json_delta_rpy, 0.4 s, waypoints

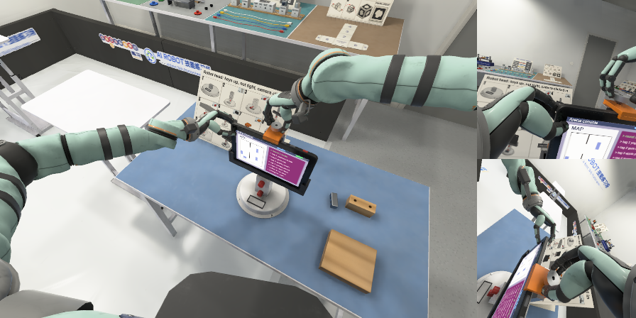R 513 -18 343, 0 -2 -100, 64 76 -1, 29, tips 13 19 104, 18 60 105, 4 60 105. L 539 99 286, 5 -87 -48, -98 4 -17, 12, tips 13 -27 104, 18 -52 105, 3 -51 105. Base. Camera 87 13 734, 61 10 -79, 16 -99 -1

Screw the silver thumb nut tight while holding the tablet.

{"right": {"position": {"x": 1.9, "y": 0.9, "z": 0.2}, "rotation": {"roll": 0.8, "pitch": 0.0, "yaw": 47.8}, "thumb": {"thumb_x": 0.1, "thumb_y": 0.0, "thumb_z": 0.0}, "index": {"index_x": 0.0, "index_y": -0.4, "index_z": 0.0}, "middle": {"middle_x": 0.1, "middle_y": -0.2, "middle_z": 0.0}}, "left": {"position": {"x": 0.1, "y": -0.2, "z": -0.2}, "rotation": {"roll": -0.1, "pitch": 0.0, "yaw": 0.0}, "grip": 0.00, "thumb": {"thumb_x": 1.0, "thumb_y": -13.5, "thumb_z": -3.9}, "index": {"index_x": -0.4, "index_y": 10.1, "index_z": -2.9}, "middle": {"middle_x": 0.1, "middle_y": 4.4, "middle_z": -1.6}}}
